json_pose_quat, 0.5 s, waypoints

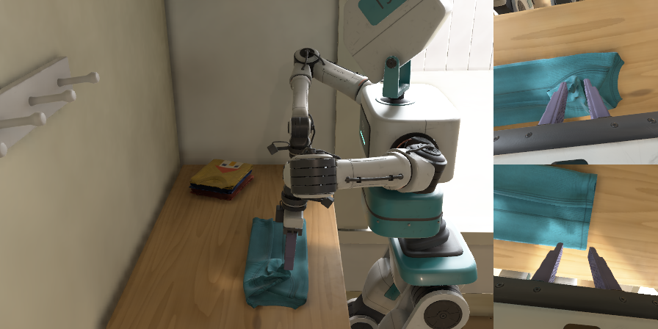R 316 -147 81, 1 0 -100, 0 -100 0, 52. L 347 146 67, 9 0 -100, 0 100 0, 34. Base. Camera 329 1361 887, 9 -91 -40, -100 -8 -4
{"right": {"position": [0.316, -0.147, 0.081], "rotation": [0.002, -1.000, 0.002, -0.003], "gripper": 0.052}, "left": {"position": [0.347, 0.146, 0.067], "rotation": [0.044, -0.002, 0.999, 0.001], "gripper": 0.034}, "base": [0.000, 0.000, 0.000]}

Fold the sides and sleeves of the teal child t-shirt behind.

{"left": {"position": [0.347, 0.145, 0.032], "rotation": [0.002, -0.001, 1.000, 0.002], "gripper": 0.028}}
